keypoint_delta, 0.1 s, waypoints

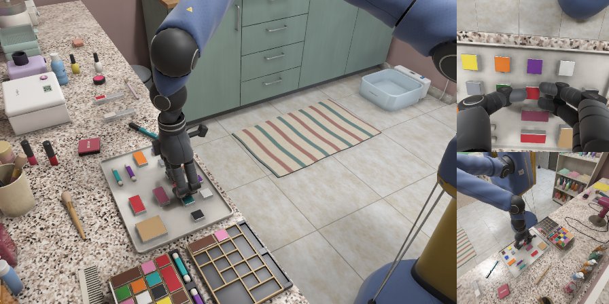R -125 653 659, 0 100 0, 48 0 -88, 19, tips 0 -22 159, 15 19 160, -15 19 160. Base. Camera 667, 0 64 77, 100 0 0

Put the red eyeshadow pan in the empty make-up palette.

R503488497507500486492500513t500507497i500496498m500496498 B500500499
